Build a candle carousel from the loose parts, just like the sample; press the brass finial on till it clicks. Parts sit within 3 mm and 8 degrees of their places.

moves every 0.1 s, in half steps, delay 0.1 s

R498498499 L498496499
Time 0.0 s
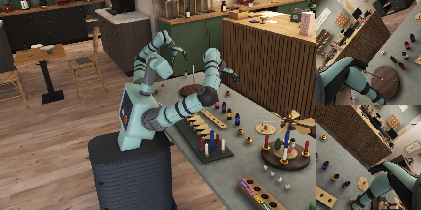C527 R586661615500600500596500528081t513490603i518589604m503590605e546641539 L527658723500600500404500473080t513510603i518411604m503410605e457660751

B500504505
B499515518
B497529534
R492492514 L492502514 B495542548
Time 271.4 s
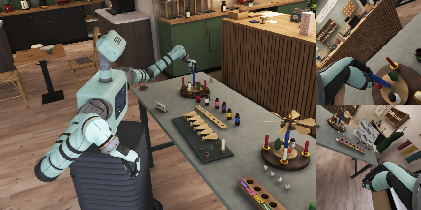C527 R470653433500600500596500473000t512536604i518544605m503541605e393655450 L552689745503600498410501457010t512471604i518446606m504451606e470671704

Lt500502500i500498500m500497500
Lt500503500i500498500m500497500
Lt500506500i500495500m500493500
Lt501505500i500497500m500495500
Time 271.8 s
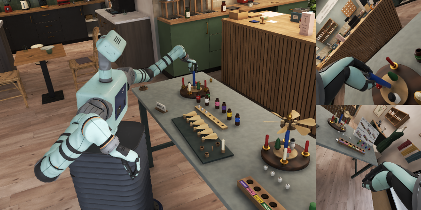C527 R470653433500600500596500473000t512536604i518544605m503541605e393655450 L552689745502600498410501457017t512475604i518443606m504446606e470671704

Li500499500
Li500502500
L499496502
L499494502
L497482501
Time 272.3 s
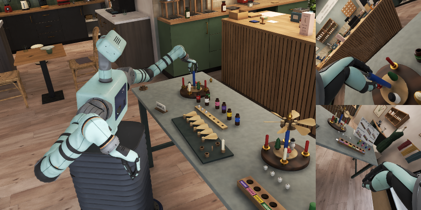C527 R470653433500600500596500473000t512536604i518544605m503541605e393655450 L552688745502600498409501457022t513478604i518443606m504443606e470671704

L498466499
L501460494500502500500t500504500i500497500m500497500
L507466488500504500500
L513472468500506500500
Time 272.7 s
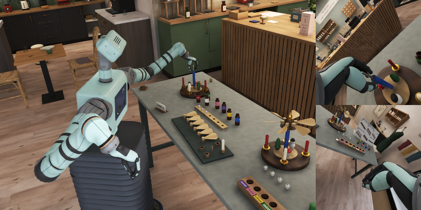C527 R470653433500600500596500473000t512536604i518544605m503541605e393655450 L552682744502600498409501458025t513480604i518442606m504442606e472667704

L517476440500510500500e513508491
L520480416500514500500
L518486403500516500500
L514492398500516500500
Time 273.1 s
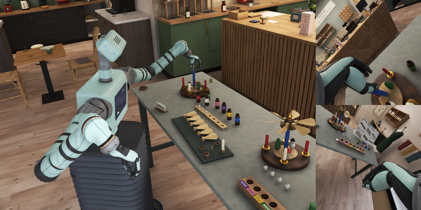C527 R470653433500600500596500473000t512536604i518544605m503541605e393655450 L557678730502600499406501466029t512482604i518440606m504440606e473670703

L511494396497516501500
L511496396497516501500
L512498394498516499500
L510500393500516500500e518512486
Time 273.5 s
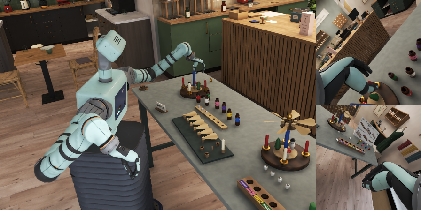C527 R470653433500600500596500473000t512536604i518544605m503541605e393655450 L561677704502600499402501479029t513482604i518440606m504440606e475672701

L509500395499518502500e524510484
L509500395497518501500e525506483
L509502395497516501500e526506481
L506502395498516499500e531506477
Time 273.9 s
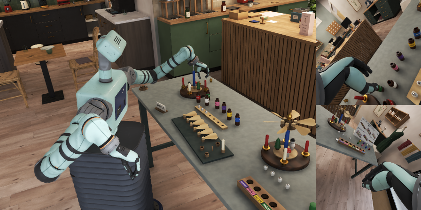C527 R470653433500600500596500473000t512536604i518544605m503541605e393655450 L564678681501600499400501491029t513482604i518440606m504440606e480673697

L506504395498516499500e535508475
L508504394497516501500e538506470
L508506394499518502500e541508464
L506506395500518500500e542508460
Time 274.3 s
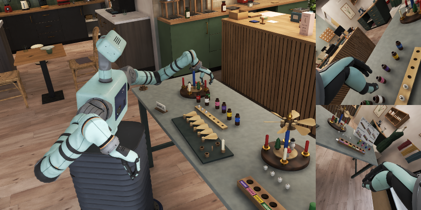C527 R470653433500600500596500473000t512536604i518544605m503541605e393655450 L566679660500600499400500502029t513482604i518440606m504440606e489675691

L506508395498516499500e542512456
L505506397498516499500e541510450
L504508396500516500500e541510446
L504508396500516500500e539510442
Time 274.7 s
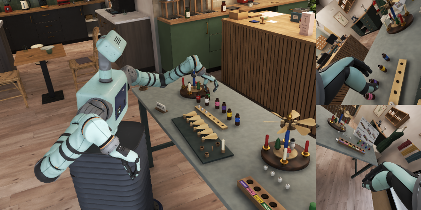C527 R470653433500600500596500473000t512536604i518544605m503541605e393655450 L568682637500600500401500514029t513482604i518440606m504440606e498677681

L504508399497516501500e537512438
L504508399497516501500
L503510398498516499500
L503510398498516499500
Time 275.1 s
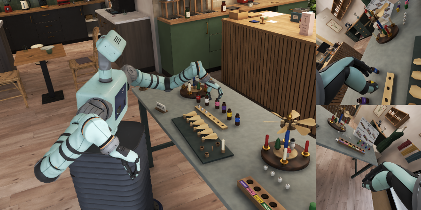C527 R470653433500600500596500473000t512536604i518544605m503541605e393655450 L569684614499600500403500526029t513482604i518440606m504440606e506678667

L502512400500516500500
L500514398500516500500
L500514398498516499500
L499516400498516499500e513506423
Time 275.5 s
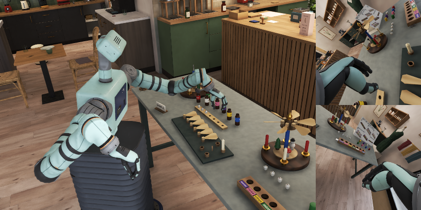C527 R470653433500600500596500473000t512536604i518544605m503541605e393655450 L570688590499600500407499538029t513482604i518440606m504440606e512678651

L499518400498516499500
L498520402498516499500
L495522402498516499500
L491526409498514499500
